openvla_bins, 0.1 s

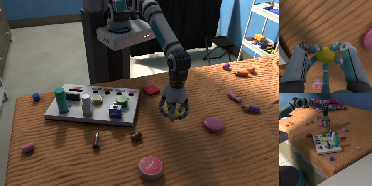R 144 89 1041, 0 81 59, 36 55 -75, 45, tips 0 -31 146, 30 -9 146, 18 25 146, -18 25 146, -29 -10 146. Base. Camera 1398, 1 -81 -59

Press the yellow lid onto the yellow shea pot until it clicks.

127 122 126 128 128 128 49 128 128 128 128 128 128 128 128 128 128 128 128 128 128 128 128 128 128
